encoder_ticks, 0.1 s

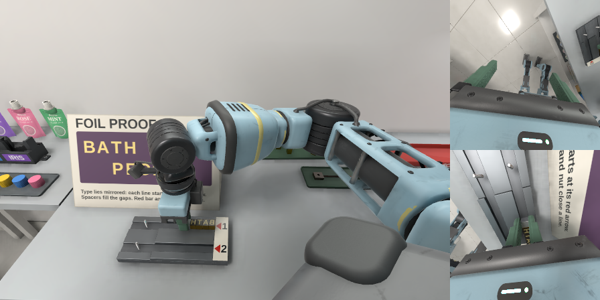R joints 113 41 -82 113 84 -94 24, 467 -161 841, 0 1 -100, 75 -67 -1, 16. L joints 157 48 -85 115 126 -107 74, 381 209 1106, -1 0 -100, 0 -100 0, 110. Torso joints 337. Base. Head -40 38. Camera 203 -55 1250, 60 -51 -61, -64 -76 0
3329,2510,1112,3338,3009,982,2320,16,3831,2595,1078,3358,3478,835,2885,110,337,0,0,2048,1591,2478

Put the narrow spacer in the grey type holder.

3329,2511,1111,3340,3010,980,2319,0,3832,2594,1078,3358,3479,836,2886,110,337,0,0,2048,1592,2478
